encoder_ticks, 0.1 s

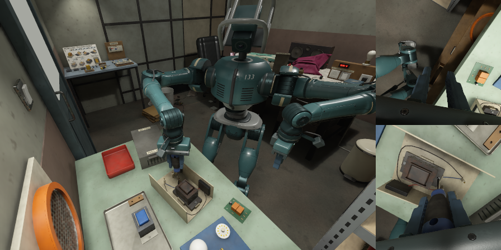R joints 100 21 -103 75 -78 84 -147, 539 -92 164, 0 1 -100, 34 -94 -1, 32. L joints 117 62 -115 124 -80 83 133, 369 252 172, -1 0 -100, 97 -26 -1, 26. Torso joints 374. Base. Camera 925 177 662, -73 -40 -56, -46 89 -3
3191,2283,882,2902,1161,3001,378,32,3376,2757,743,3455,1139,2993,3562,26,374,0,0,2048

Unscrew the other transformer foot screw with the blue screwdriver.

3196,2283,886,2900,1163,3008,358,0,3376,2757,743,3455,1140,2994,3562,26,374,0,0,2048
